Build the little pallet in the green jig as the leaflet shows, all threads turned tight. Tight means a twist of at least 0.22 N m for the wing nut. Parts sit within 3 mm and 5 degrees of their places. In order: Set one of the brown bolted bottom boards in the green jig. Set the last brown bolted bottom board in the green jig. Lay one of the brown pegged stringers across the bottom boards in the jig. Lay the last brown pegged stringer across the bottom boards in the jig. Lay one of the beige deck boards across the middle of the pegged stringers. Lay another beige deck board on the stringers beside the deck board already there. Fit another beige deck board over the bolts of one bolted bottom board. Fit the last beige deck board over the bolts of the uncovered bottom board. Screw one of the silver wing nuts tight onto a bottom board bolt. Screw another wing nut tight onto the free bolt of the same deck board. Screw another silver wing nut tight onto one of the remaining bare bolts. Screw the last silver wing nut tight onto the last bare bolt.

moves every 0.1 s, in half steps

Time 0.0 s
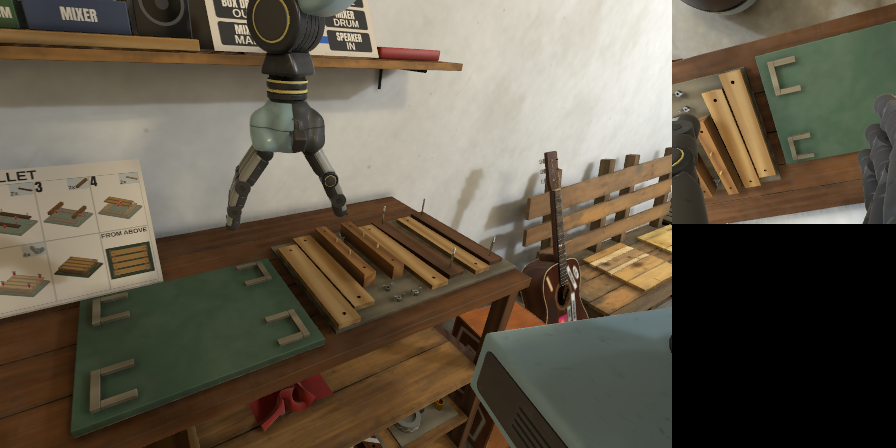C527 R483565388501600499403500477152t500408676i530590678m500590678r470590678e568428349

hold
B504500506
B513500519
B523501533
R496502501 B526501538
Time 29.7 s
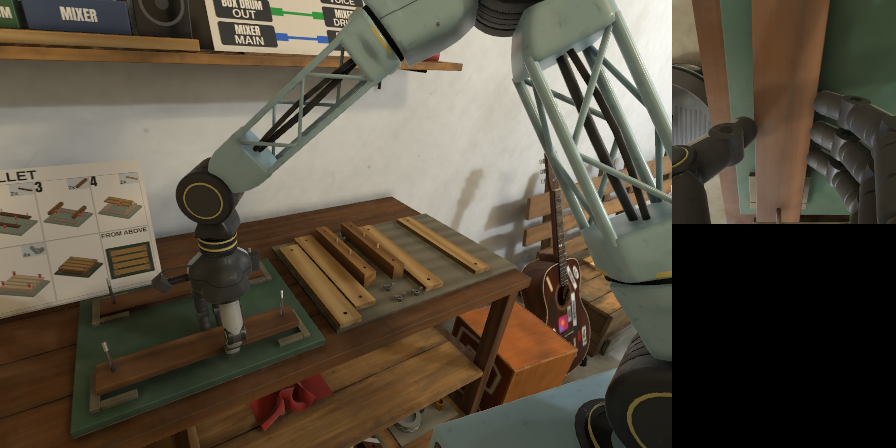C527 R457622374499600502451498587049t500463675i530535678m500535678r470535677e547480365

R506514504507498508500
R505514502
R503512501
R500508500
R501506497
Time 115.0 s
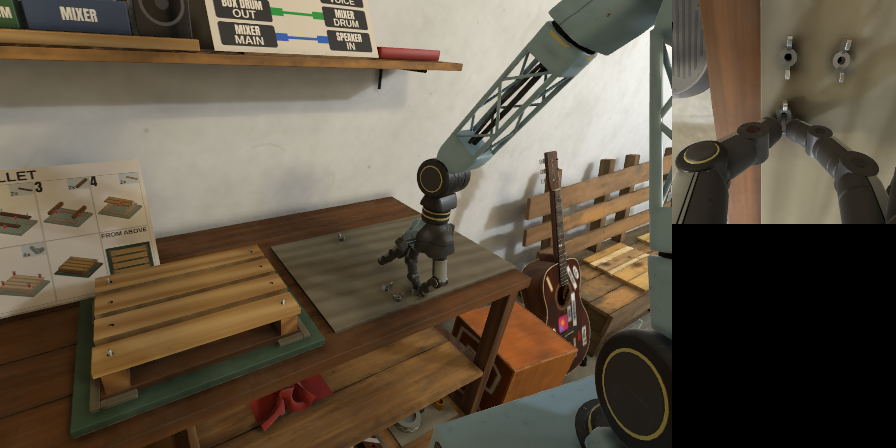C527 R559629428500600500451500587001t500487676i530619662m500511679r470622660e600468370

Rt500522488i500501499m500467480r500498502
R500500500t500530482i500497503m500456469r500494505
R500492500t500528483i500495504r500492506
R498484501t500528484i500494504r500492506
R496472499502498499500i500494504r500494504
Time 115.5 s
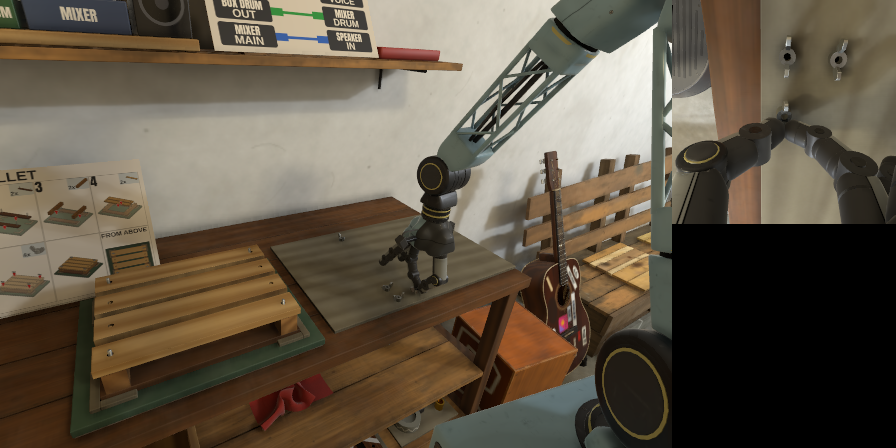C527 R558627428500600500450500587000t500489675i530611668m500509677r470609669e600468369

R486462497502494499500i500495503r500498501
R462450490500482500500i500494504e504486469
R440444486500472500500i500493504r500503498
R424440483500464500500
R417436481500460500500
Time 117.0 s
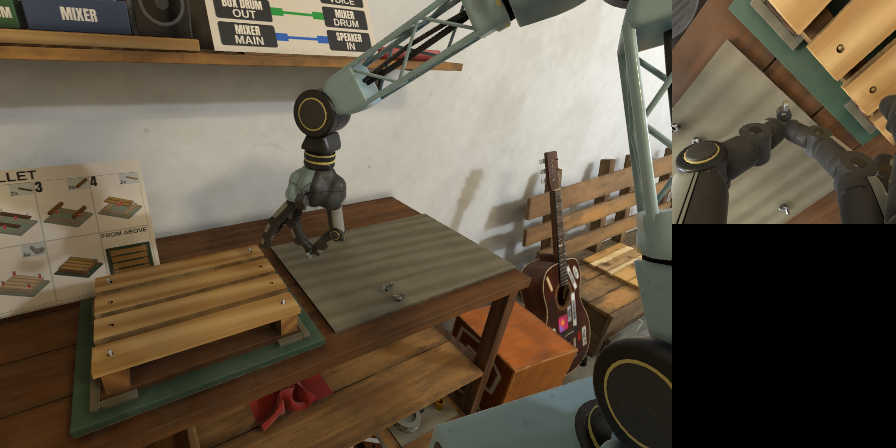C527 R490598415496600501405496530000t500489675i530595676m500509677r470605672e584470370

R383498483501480504500
R384500485501482504500
R386502484501484502500
R383502483501484502500
R384506485501484504500e429550539
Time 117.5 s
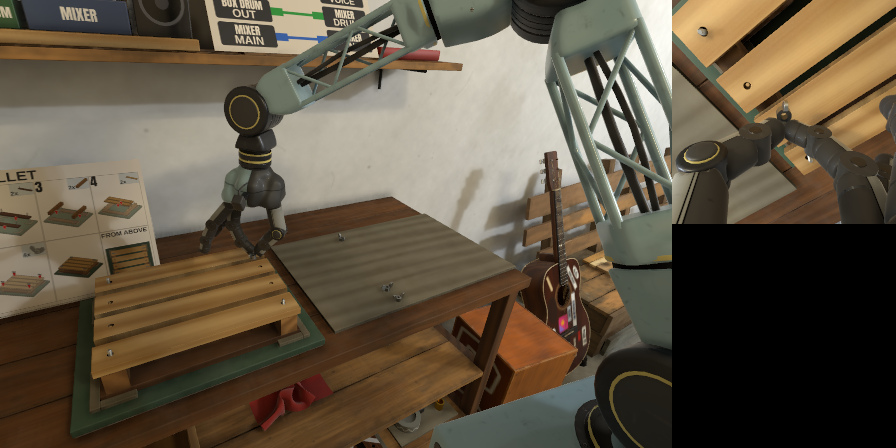C527 R460598411495600500401495515000t500489675i530595676m500509677r470605672e567480380

R384506485499484504500
R384506485499484504500
R384506485501484504500
R384508485501486504500
R384506485501486504500
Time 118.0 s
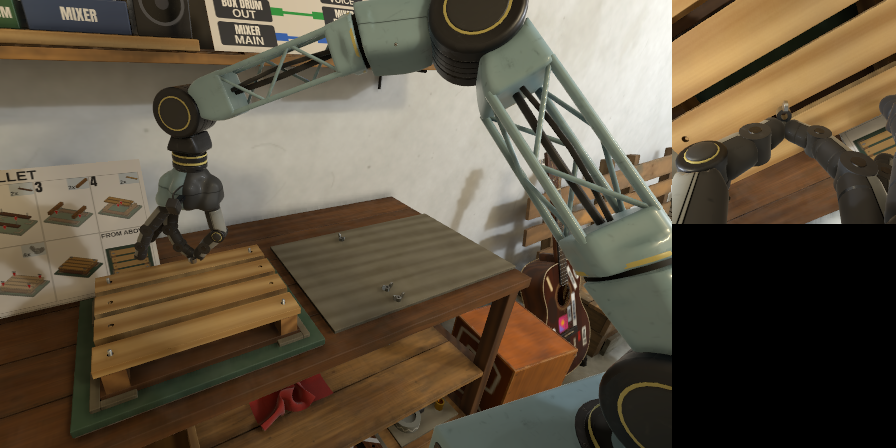C527 R431600407494600499400494501000t500489675i530595676m500509677r470605672e546494386

R384508485501484504500
R383506483501484504500
R384506485501484504500e410576492
R384506485501486504500e410584488
R399506486501488504500e421588493
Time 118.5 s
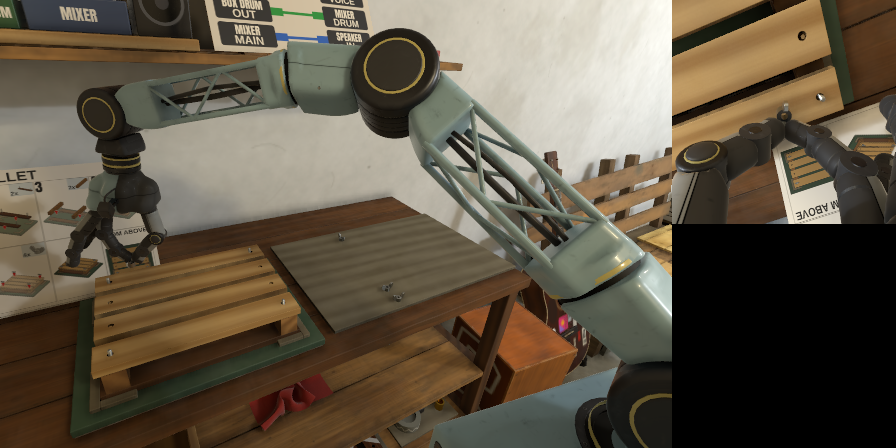C527 R401602403492600498401492488000t500489675i530595676m500509677r470605672e522514385

R439504490503492503500e454560497
Re488520502
hold
R503498501
hold
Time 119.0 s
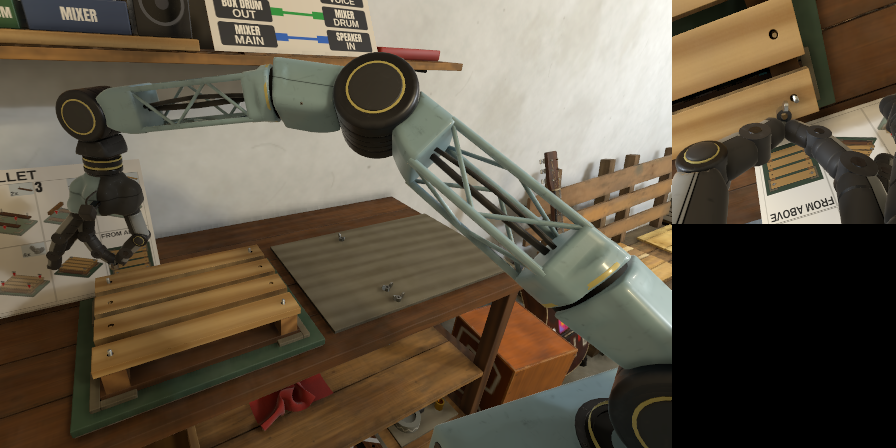C527 R396602402491600499401491485000t500489675i530595676m500509677r470605672e516522385

hold
hold
hold
R502498499
R502496499
hold
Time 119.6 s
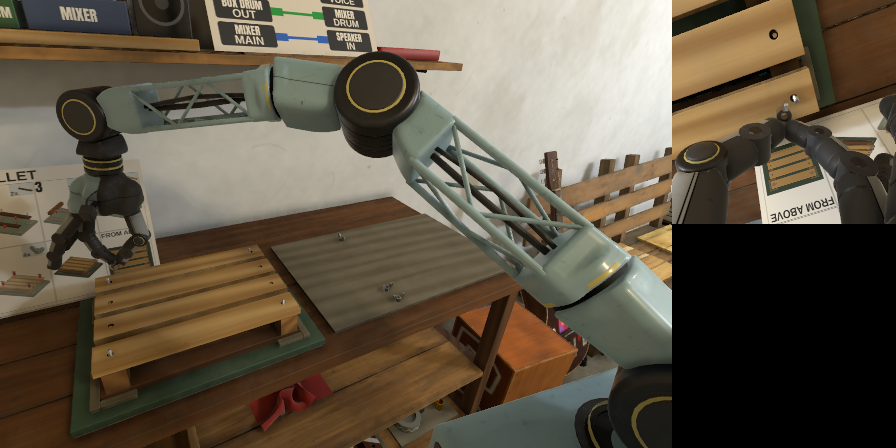C527 R396602402491600499402491485000t500489675i530595676m500509677r470605672e516521385

hold
hold
R490512497499500503500e498512507
R483524493499500504500e495518508
R481530494500500506500e494516506
R485524493e497508499
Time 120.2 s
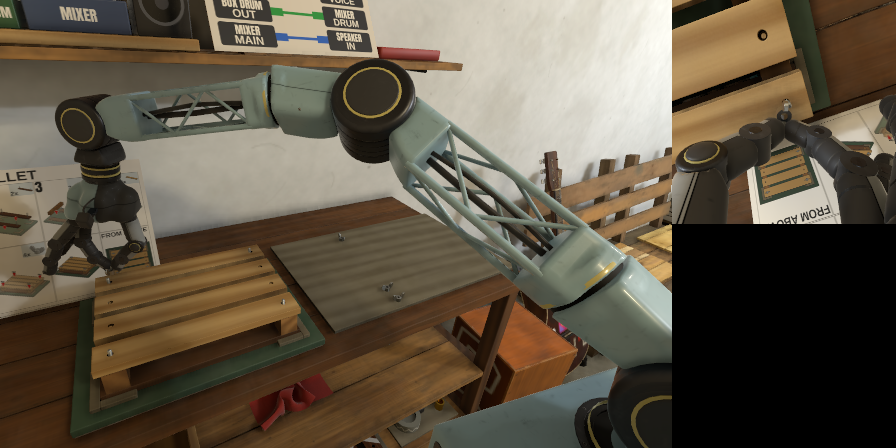C527 R393606402489599499402489485000t500489675i530595676m500509677r470605672e515524386

R492514496501502504500e498504501
hold
R501502502
R499500498
R499502498
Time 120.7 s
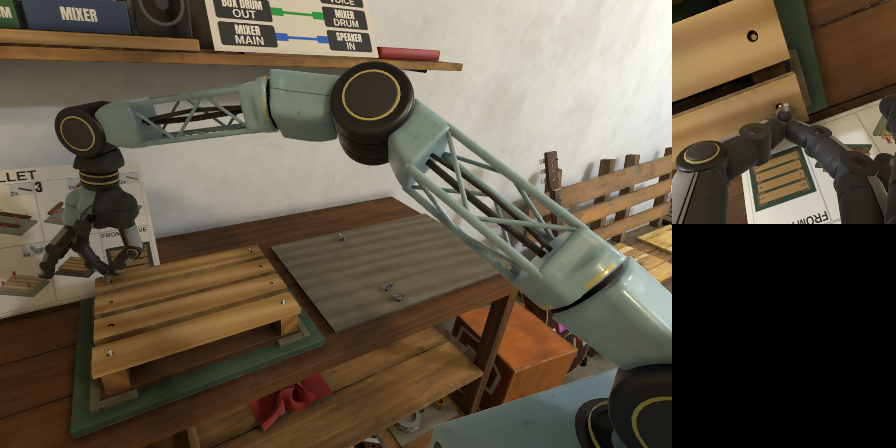C527 R392608401487599500402487486000t500489675i530595676m500509677r470605672e515525386

R501502497
R504500501
hold
R501500502
R499502503
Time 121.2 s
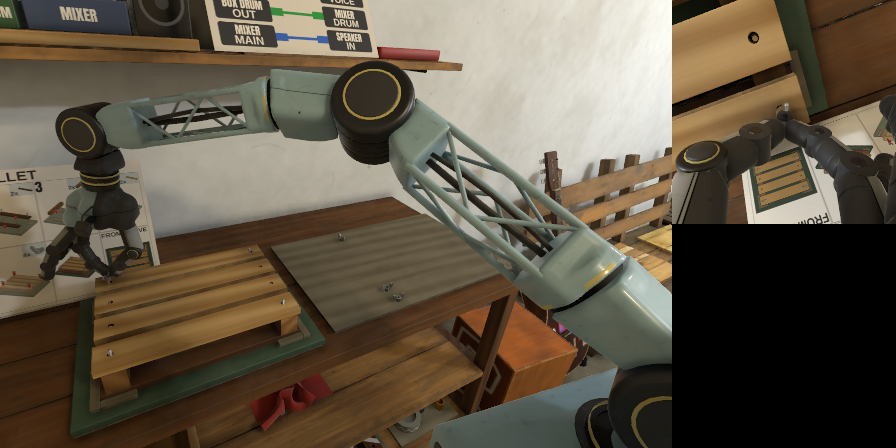C527 R392608401487599500402487486000t500489675i530595676m500509677r470605672e515524386

R500504500
Rt500527485m500456469
R502502499
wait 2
R500500500t500525487m500458472
Rt500520490i500497501m500465478r500501499e502514512
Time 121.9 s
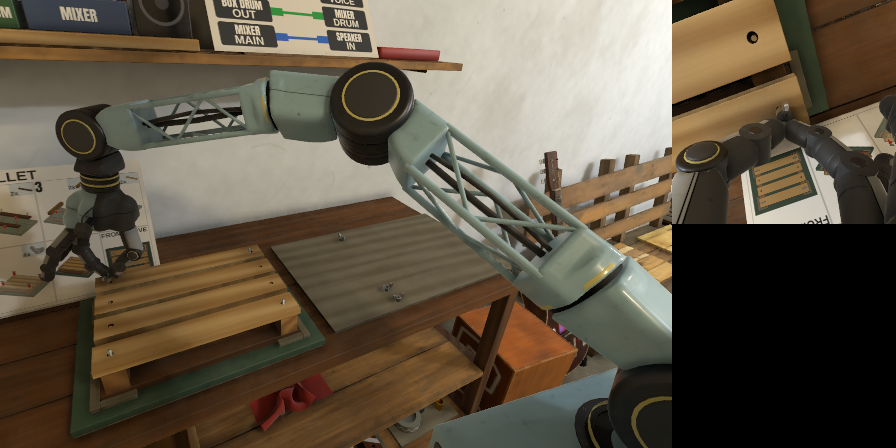C527 R392609401487599500402487486000t500489675i530595676m500509677r470605672e515525386

Rt500515493i500495502m500472484e504524524
Rt500510496i500495502m500480490r500501500e506528528
Rt500505499i500498501m500486494r500503498e506530528
Rt500503499i500501500m500489495r500504497e506534528
Rt500502499i500504498m500491496e503536526
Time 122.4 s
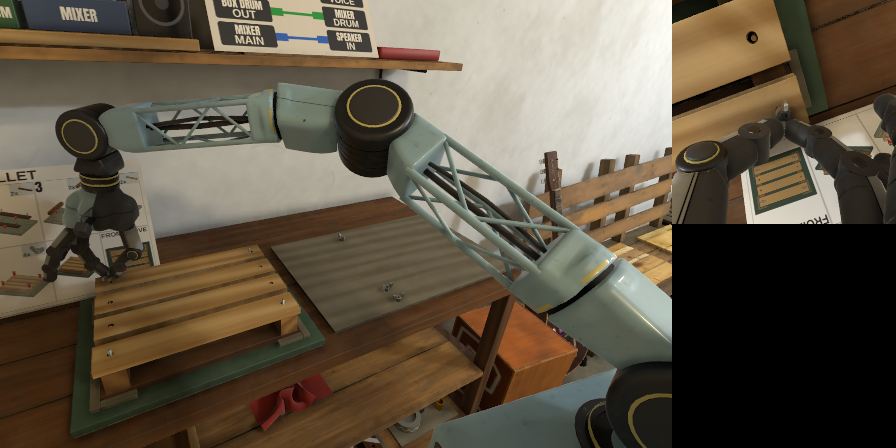C527 R392609401487599500402487486000t500488676i530591678m500509678r470604672e516532392

Rt500502499i500508497m500493497r500501499e503536525
Ri500511495m500494498r500501499e502536523
Rt500502500i500512494m500495498r500502498e502538523
Rt500501500i500512493m500496498r500504497e499540522
Ri500511494r500506496e499542520
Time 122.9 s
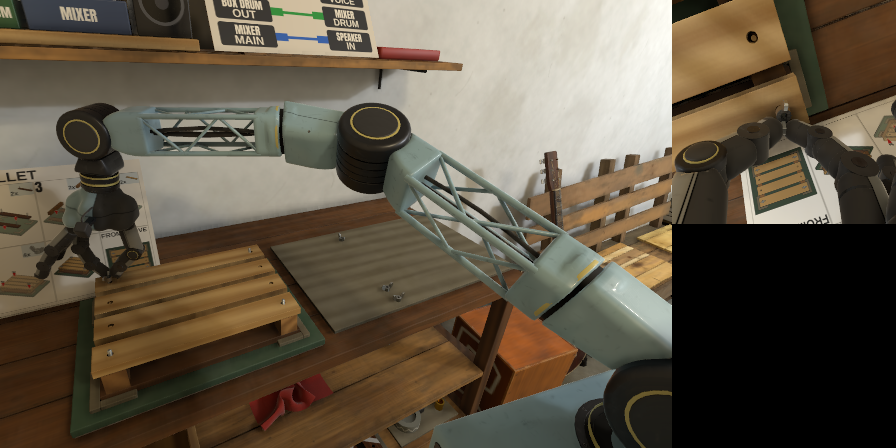C527 R392609401487599500402487486000t500487676i530605671m500510678r470607670e517541398

Ri500509494m500496499r500507495e498544518
Ri500506495m500497499r500507495e497544516
Ri500505496r500506496e497544514
Re496544512
R497500499501500491500t500501500i500501500m500498500r500499500
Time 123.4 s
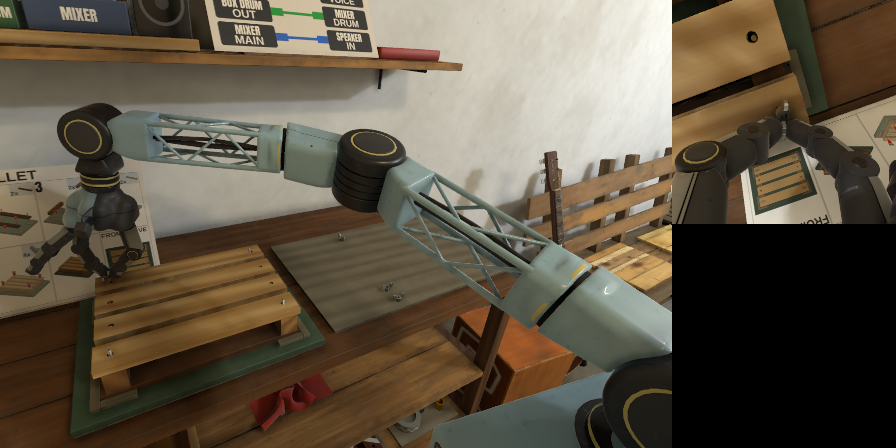C527 R392609401487599499402487486000t500487676i530617663m500511678r470617663e517552402

R494498500503500478500t500499500i500496503m500500501r500496502e438518440
R492496496501500474500i500496503m500500499r500497502
R495498493t500499500m500501500
R501494491m500502500
R502492487502500499500t500499499m500503500
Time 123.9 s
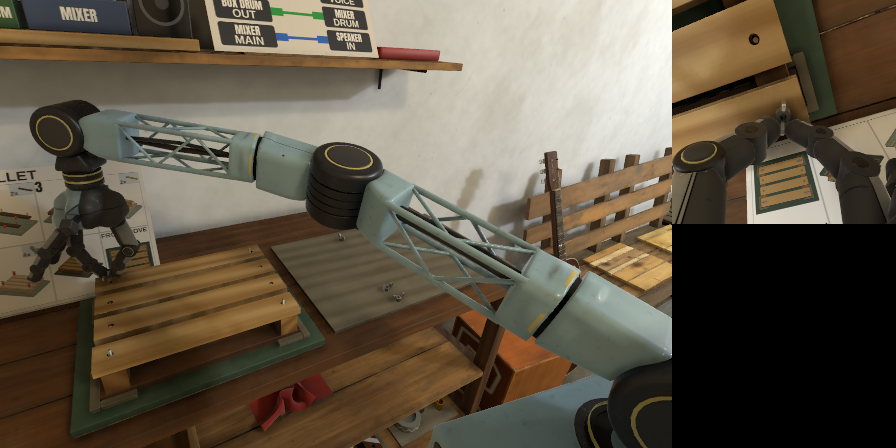C527 R392608401500600499401500486004t500485677i530613666m500512679r470613666e506554392

R499494485t500495500i500501499m500506500r500501499
Rt500492500i500506495m500508500r500506496
Rt500490500i500509493m500508500r500508494
Rt500494499i500508493r500508494
Rt500498500i500506495r500505496
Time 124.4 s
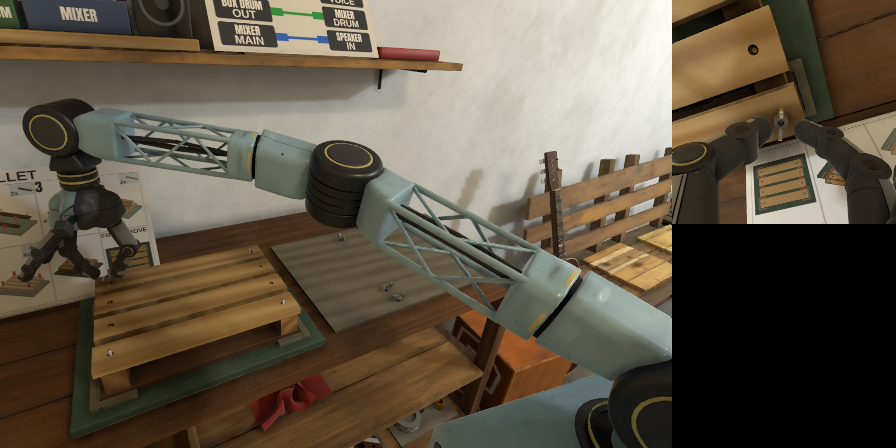C527 R391608399500600500401500486022t500476676i530621660m500521678r470621660e506553391

Rr500503497
Rt500501500r500502498
hold
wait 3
R501498496500498500500
R500498494
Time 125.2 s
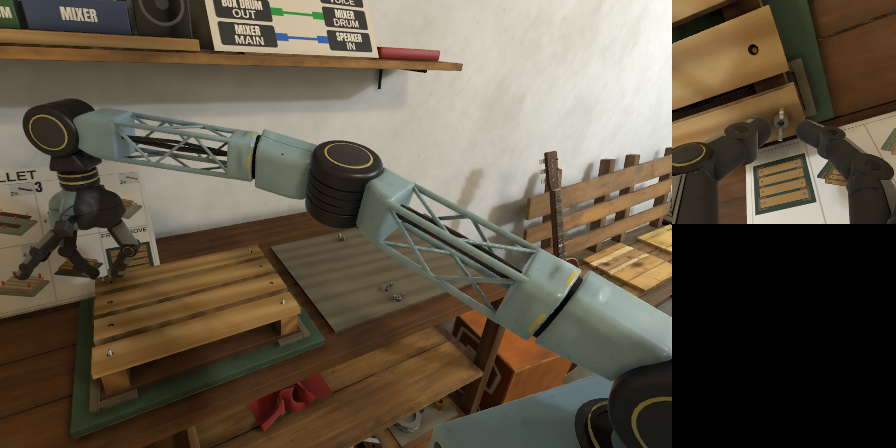C527 R391608398500600500401500486022t500476676i530624657m500522678r470625657e506553391

hold
hold
hold
hold
R506484500500494500500
R518472502500490500500
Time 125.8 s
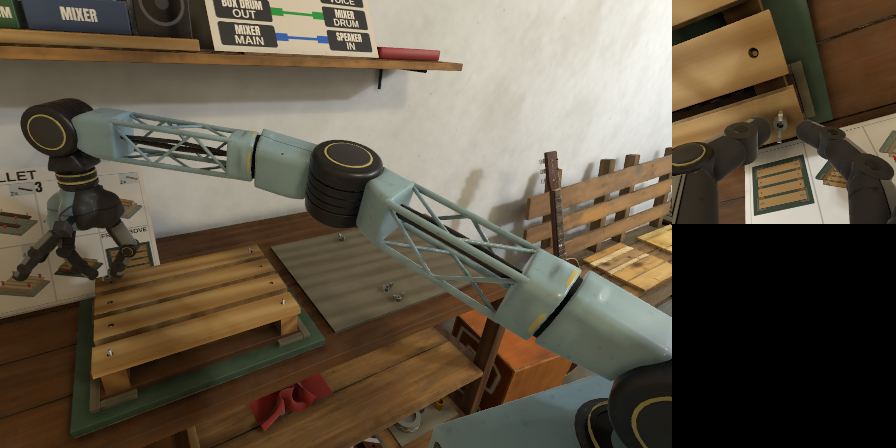C527 R391607398501600500401501484022t500476676i530624657m500522678r470625657e506553391

R543474506500488500500
R560494508500486500500e562490565
R550514508500486500500
R525526497498488501500
R506522475497488499500
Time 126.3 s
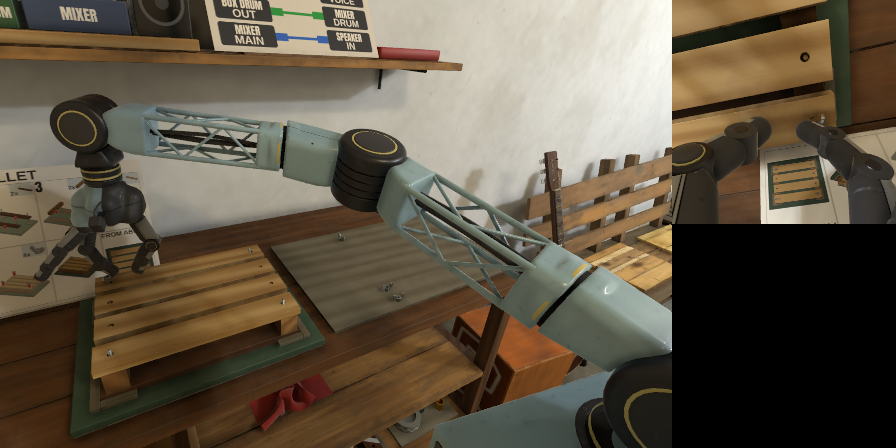C527 R401606399500600501404500473022t500476676i530624657m500522678r470625657e517551402

R500510458499488498500
R479500452499486498500e473506473
R458502466500486500500e453512459
R451502501500488500500e449514453
R460498525500488500500
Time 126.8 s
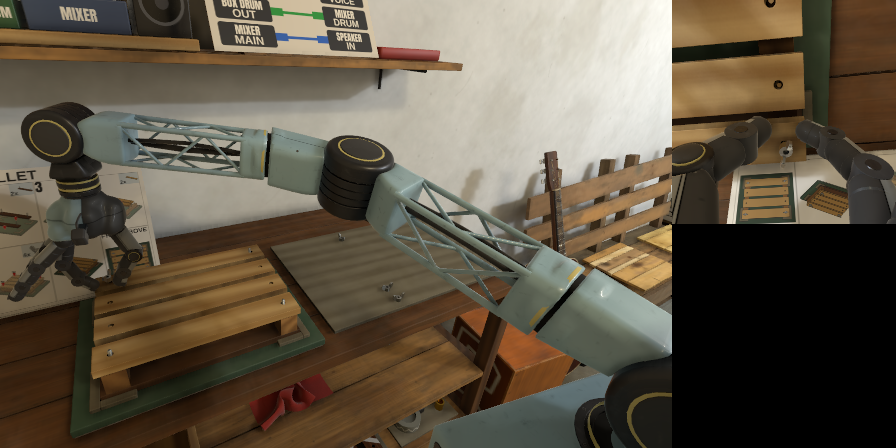C527 R395608391500600500408500462022t500476676i530624657m500521678r470625657e510553395

R482484528500488500500
R507474519501486502500
R538474518503486501500
R556490524502488499500e556490556
R545514520500488500500e544506550
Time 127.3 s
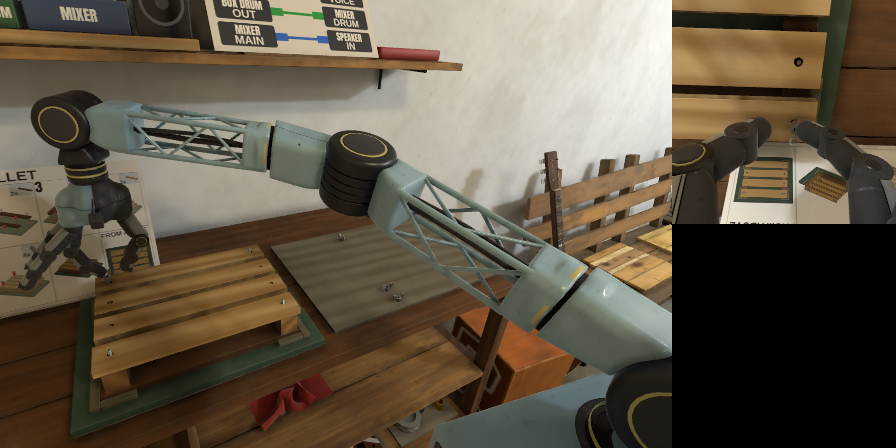C527 R398604398500600501413501452022t500476676i530624657m500521678r470625657e513550398

R525526506498488501500
R513522476499488498500
R508508457499488498500
R492500448500486500500
R470500460500486500500e468508471
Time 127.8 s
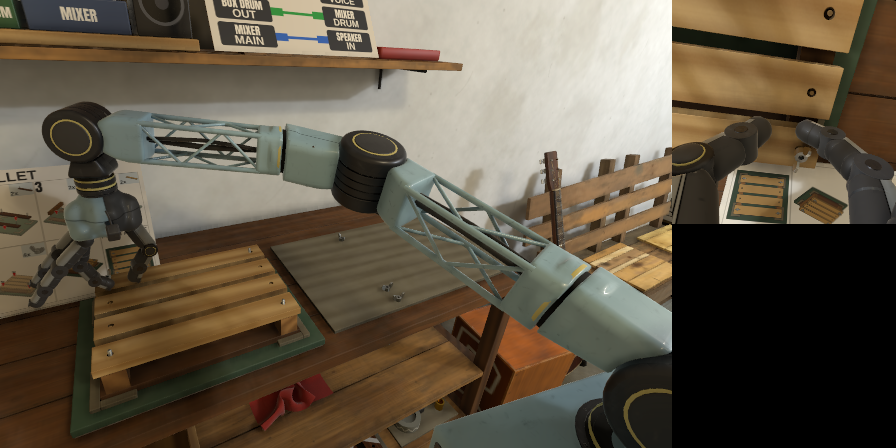C527 R402608392500600501419500442022t500476676i530624657m500521678r470625657e516551402

R454502489500488500500
R454498513500490500500t500502500m500498500
R475486524500492500500t500501500
R501472521i500499501m500498499r500498502
R538478529t500502500i500501500m500498500r500501500
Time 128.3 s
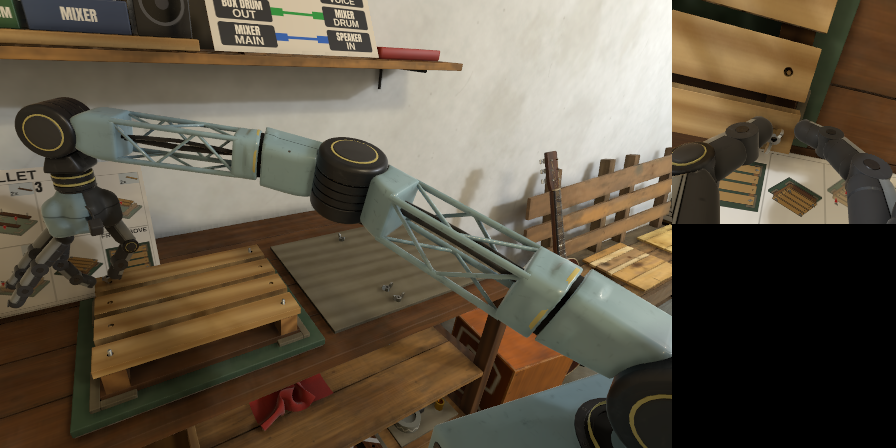C527 R394605393501600500424501435020t500477676i530624657m500520678r470625657e509552394

R560490538t500501500m500498500r500500501e563492562
R550500531i500498502m500499500r500499501
R521500511t500501500i500499500m500499500r500500499
Rm500498500r500500499
Ri500501499r500499501
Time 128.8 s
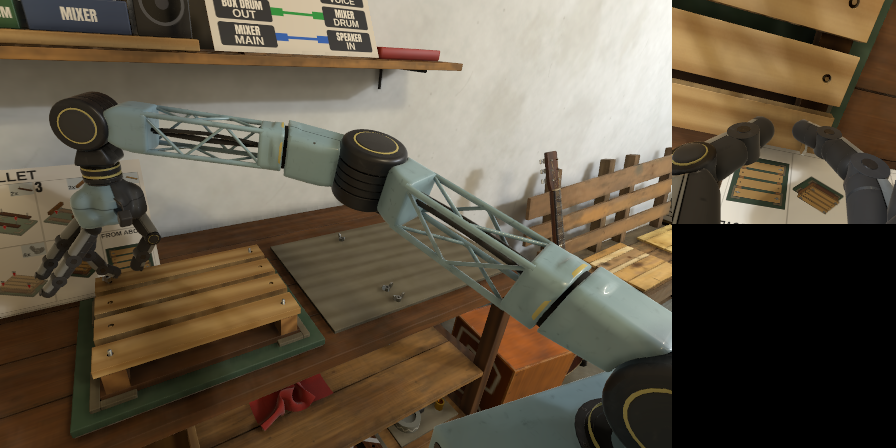C527 R402604398500600500424500435016t500479676i530621660m500518678r470623658e517551402

Rt500501500i500504496m500499500r500501499
Ri500504496m500499500r500500501
R500500500t500502500i500505496m500501500r500501499
Ri500503497m500501500
hold
R500500500i500505496
Ri500505496
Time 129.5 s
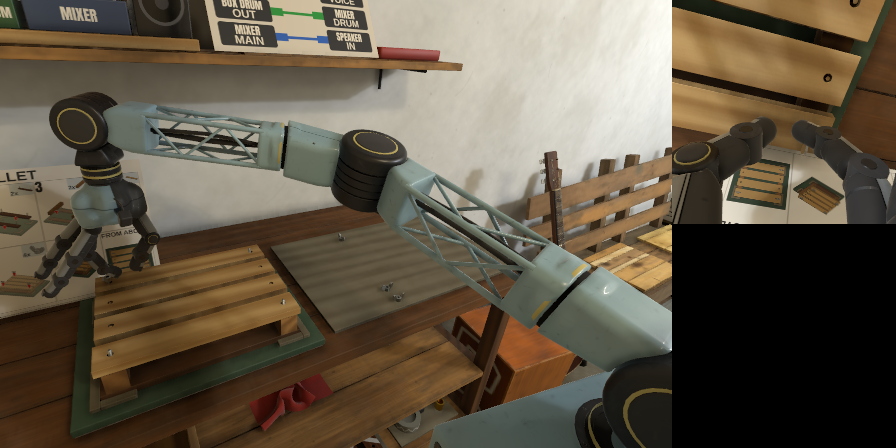C527 R402604398500600500424501435014t500481676i530621661m500518678r470625657e517551402

Rm500499500
R483498500t500496500m500503500
R449496499m500504500
R431496497t500496500
R452498496
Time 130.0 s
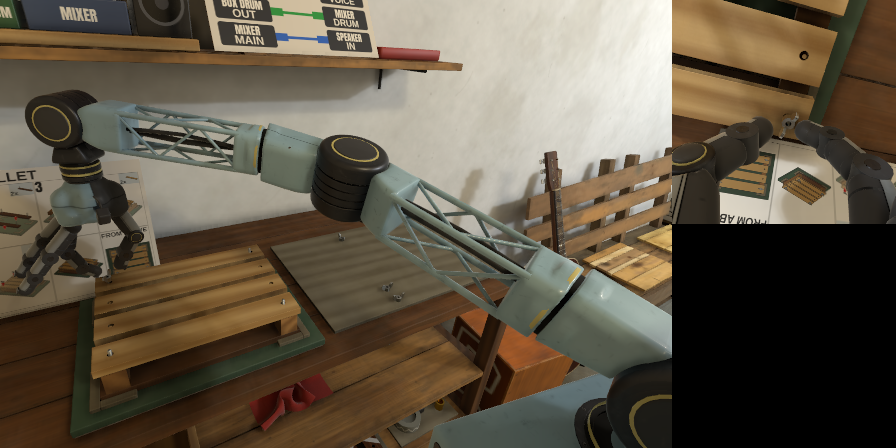C527 R393604398501600500424500435021t500477676i530624657m500521678r470625657e508551393

hold
hold
hold
R498500501
hold
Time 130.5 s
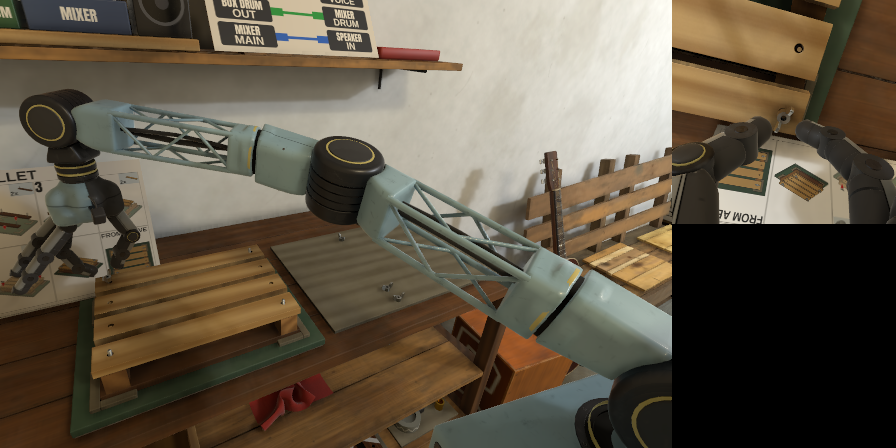C527 R392604398500600500424500435022t500476676i530624657m500521678r470625657e506552391

hold
hold
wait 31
Re501502504
Re501498508
R500502500e503490509
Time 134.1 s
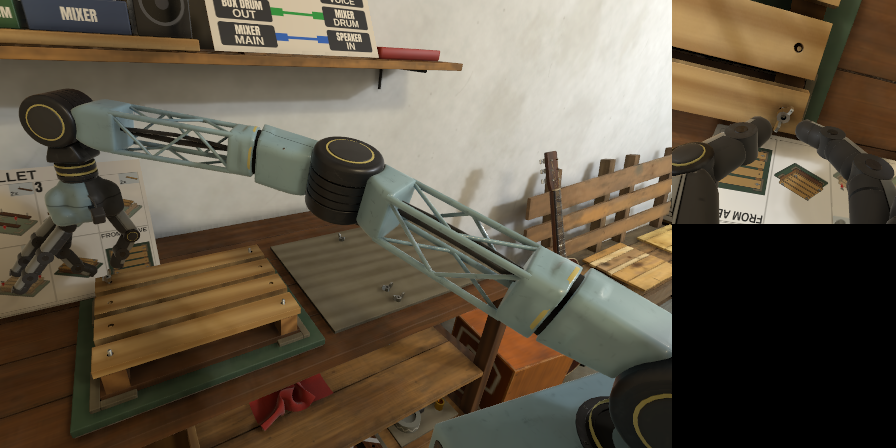C527 R392604398500600500424500435022t500476676i530624657m500521678r470625657e506552391

Re503484509
Re503482509
Re504480511
Re504480511
Re503480509
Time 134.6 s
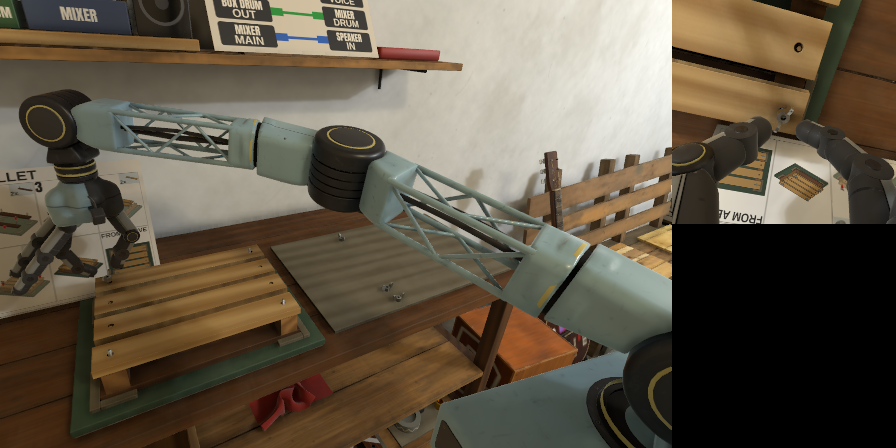C527 R392604398500600500424501435022t500476676i530624657m500521678r470625657e507547394

R503498501e505482507
Re505484507
hold
Re501492502
R499500498
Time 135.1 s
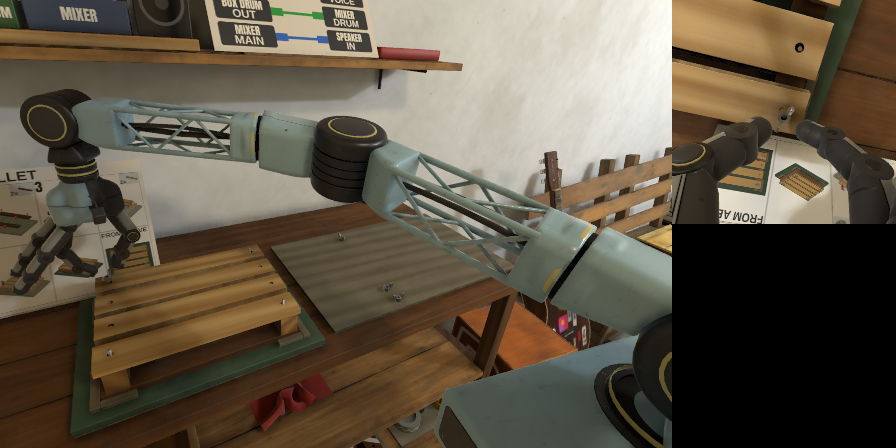C527 R392604398500600500424501435022t500476676i530624657m500521678r470625657e507544395

hold
hold
hold
R501512502
R499524498
